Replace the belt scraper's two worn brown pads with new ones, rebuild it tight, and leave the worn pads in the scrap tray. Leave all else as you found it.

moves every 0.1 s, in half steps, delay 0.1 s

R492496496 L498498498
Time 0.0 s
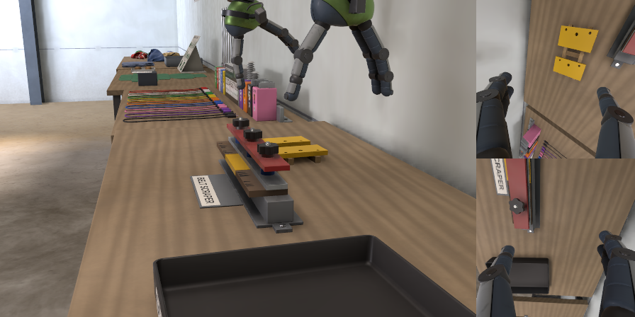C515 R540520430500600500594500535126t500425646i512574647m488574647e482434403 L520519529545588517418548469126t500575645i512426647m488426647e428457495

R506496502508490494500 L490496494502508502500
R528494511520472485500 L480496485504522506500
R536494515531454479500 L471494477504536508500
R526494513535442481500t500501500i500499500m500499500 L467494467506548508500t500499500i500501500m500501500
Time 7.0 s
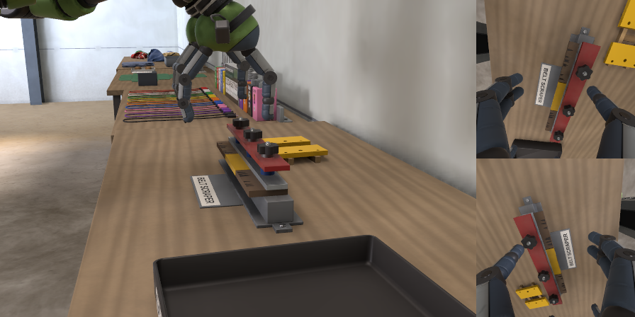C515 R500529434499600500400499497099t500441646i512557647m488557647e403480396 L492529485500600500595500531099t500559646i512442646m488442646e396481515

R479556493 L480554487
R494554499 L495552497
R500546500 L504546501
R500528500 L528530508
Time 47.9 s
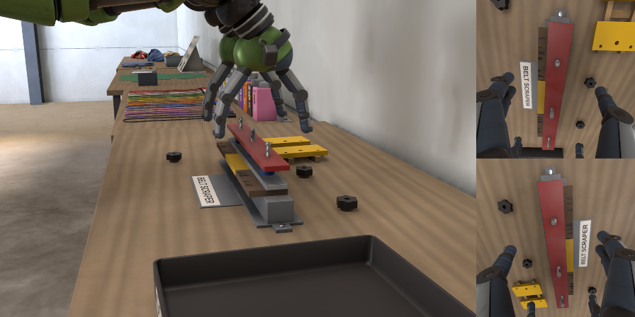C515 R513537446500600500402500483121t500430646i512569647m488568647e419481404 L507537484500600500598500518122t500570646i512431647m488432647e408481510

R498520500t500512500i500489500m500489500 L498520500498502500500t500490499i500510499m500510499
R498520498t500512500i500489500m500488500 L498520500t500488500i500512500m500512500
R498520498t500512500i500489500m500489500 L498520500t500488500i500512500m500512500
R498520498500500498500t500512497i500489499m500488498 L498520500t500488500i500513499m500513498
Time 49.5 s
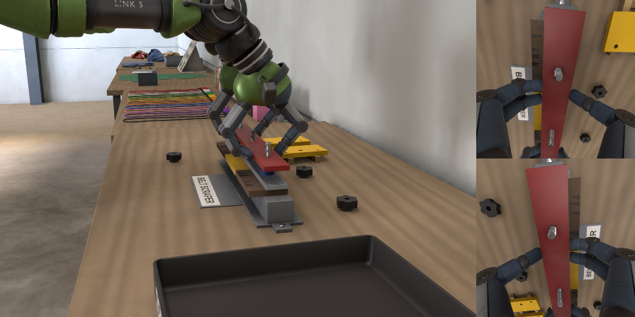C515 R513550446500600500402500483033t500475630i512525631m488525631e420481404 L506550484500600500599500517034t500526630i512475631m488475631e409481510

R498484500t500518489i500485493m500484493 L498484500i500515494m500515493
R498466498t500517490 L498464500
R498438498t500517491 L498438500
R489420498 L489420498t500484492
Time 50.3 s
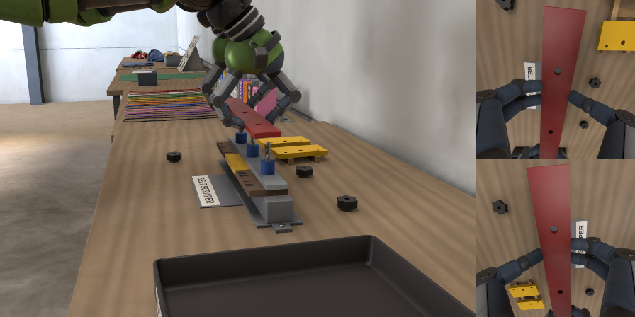C515 R508537445500600500402500483032t500476628i512525631m488525631e414481401 L501537483500600499599500517032t500524628i512475630m488475631e403481512

R365508477 L364508475
R367512477 L367514477
R369516476 L371516476
R373520476 L373520476
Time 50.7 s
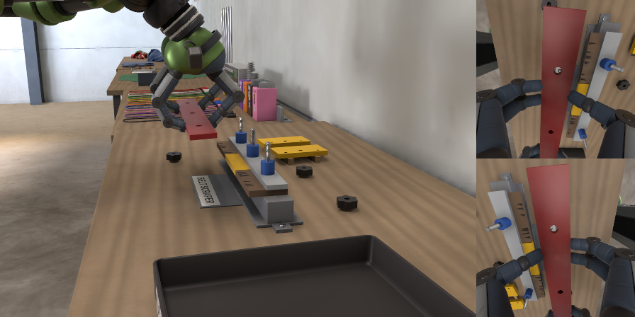C515 R485538441501600500402501483032t500476628i512525631m488525631e397477388 L478537479500600500599500517032t500524628i512475630m488475630e387480521

R379536477 L379534477
R390556481 L390556481
R419586487 L419586487
R450608492 L452610491
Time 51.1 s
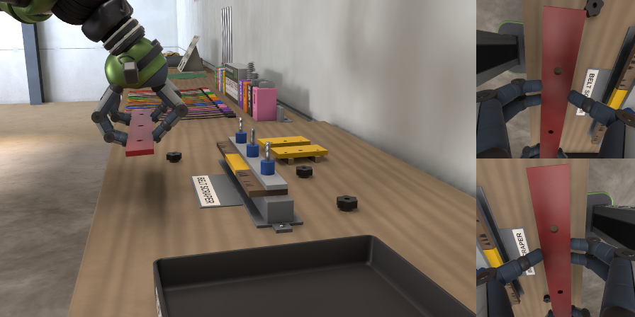C515 R464543437501600500402501483032t500476628i512525631m488525631e390471372 L458543475501600500599499517032t500524628i512475630m488475630e380477533

R479616495 L479616495
R494608499 L494608499
R498582500 L498582500
R498556500t500513494i500488495m500488495 L498558500t500488494i500511495m500512495
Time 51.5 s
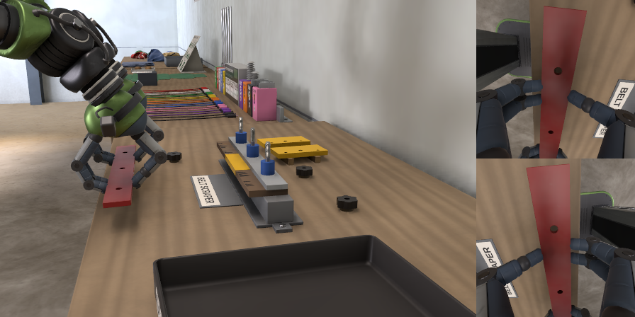C515 R458562436500600500402500483032t500476628i512525631m488525631e394471370 L451561474500600500599500517032t500524628i512475630m488475630e382477534

R498528500t500504499i500496499m500495499 Lt500496499i500504499m500504499
Rt500499500i500501500m500501500 L498510500t500501500i500499500m500499500
Rt500498500i500502500m500502500 Lt500502500i500498500m500498500
Rt500497500i500503500m500503500 Lt500503500i500497500m500497500
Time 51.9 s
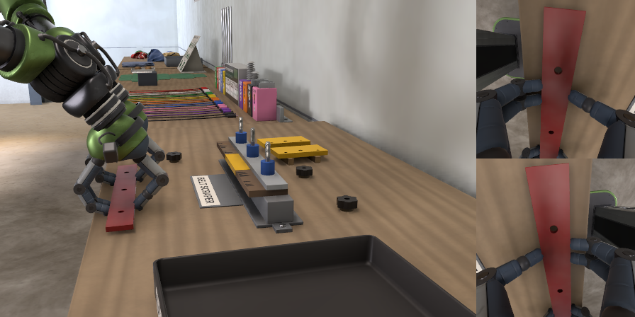C515 R458569436501600500402501483033t500475629i512526631m488525631e396472372 L451569474500600500599500517034t500526628i512475631m488475631e384478532

Rt500496500i500504500m500504500 Lt500504500i500496500m500496500
Rt500490504i500509504m500509504 Lt500508504i500493503m500492503
Rt500489505i500510505m500510504 Lm500494502
R498502498t500489505i500510505m500510504 Lt500506504i500495502m500495502
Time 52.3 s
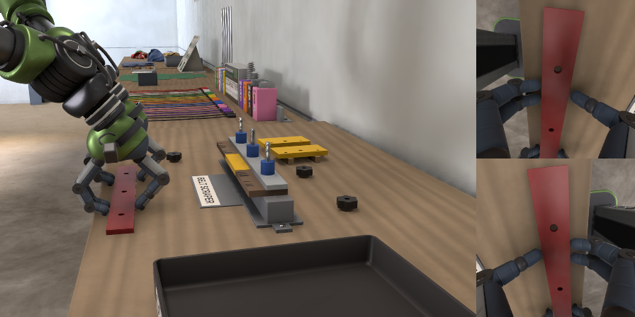C515 R458569436501600500402501482040t500472628i512529630m488528630e396473372 L451569474500600499599500517043t500530629i512470631m488470631e384478532

Rt500491504i500509504m500509503 Lt500505503i500496501m500497501
R497496496t500492503i500508503 L500492502t500505503
R499478496i500508502 L500474502t500506503i500497501
R499446496 L500442502t500505502i500499500
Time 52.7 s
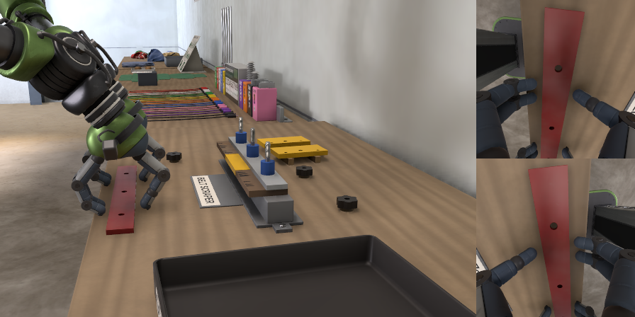C515 R458568437501600500402501483055t500463633i512534634m488536634e396472372 L451568474501600500598500517051t500534632i512466633m488466633e384478533

R500410500t500501499i500500499m500498499 L500408500t500500499i500501500m500501500
R502382502t500505498i500495498m500495498 L502384500t500498498
R506368501t500505499i500495499m500495499 L506370501t500498499i500502499m500501499
R529374505t500504500i500496500 L530376507t500498500i500501500m500501500
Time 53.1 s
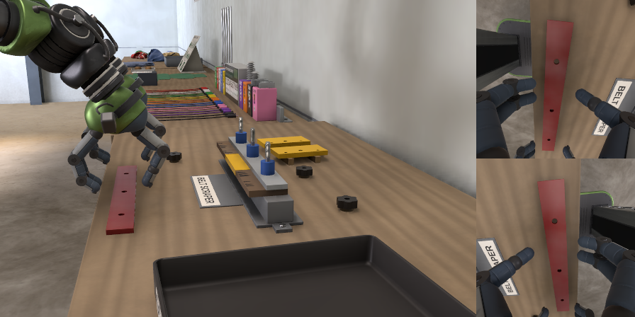C515 R458558436500600500402500483061t500460634i512539635m488538634e393470368 L452558474500600499598500517055t500537634i512465633m488466633e381476536

R562392510t500508498i500493499m500494499 L563394512t500493499i500505499m500505499
R596426519t500504497i500496497m500496497 L596426519t500496497i500503498m500503498
R621458523t500507498i500495499m500495499 L621458523t500494498i500505499m500504499
R634482525t500512495i500491497m500491497 L634482525t500489495i500508497m500508497
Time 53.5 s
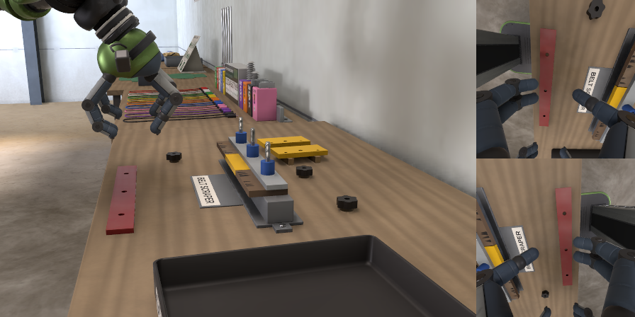C515 R466536438500600500402500483046t500468631i512531633m488531632e389471374 L460536476500600499598500517046t500532632i512469632m488469632e380477532

R640494524t500503498i500497498m500498499 L640496526t500498497i500502498m500502498
R640500524t500495499i500502498m500503499 L640500524t500504499i500497499m500497499
R638504525t500492501i500505500m500505500 L638504525t500507501
R627522522 L627522524
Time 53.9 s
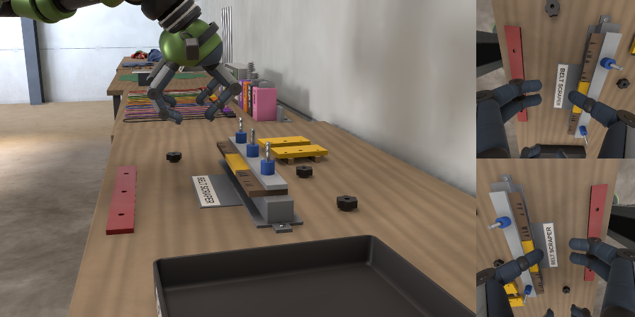C515 R487534441500600500402500483034t500475628i512526630m488526630e400479392 L480534479499600499599501517035t500526628i512473630m488474630e390481518

R613548521 L613548523
R583574515 L582574517
R550588510 L548588509
R519582505 L519584503
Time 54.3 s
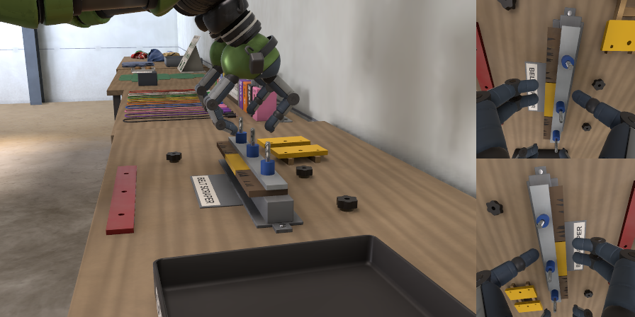C515 R510541445500600500402499482045t500468629i512530631m488531631e416481403 L504541484499600499598501517046t500532629i512469630m488469630e406481511

R502568502 L502568500
R496548499 L496548501
R496534501i500499500m500499500 L496534501t500499500i500501500m500501500
R498522500t500509500i500491500m500491500 L498522500t500491500i500509500m500509500
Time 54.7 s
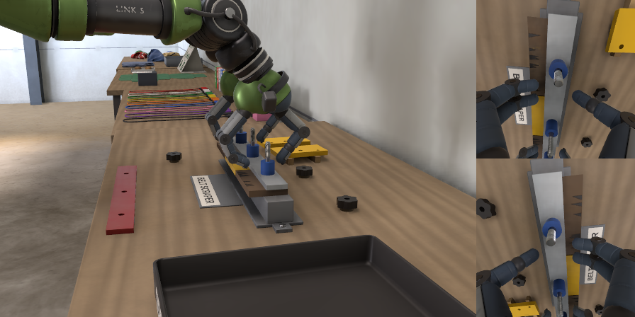C515 R513554446500600500402500483045t500468629i512531631m488531631e420481404 L506554484500600500598501517046t500532629i512469630m488469630e409481509

Rt500512500i500488500m500488500 L500512500t500488500i500512500m500512500
R500506500t500512500i500488500m500488500 L498506500t500488500i500512500m500512500
Rt500506500i500496500m500495500 Lt500495500i500505500m500505500
Rt500504497i500498499m500499499 Lt500497497i500502499m500502499
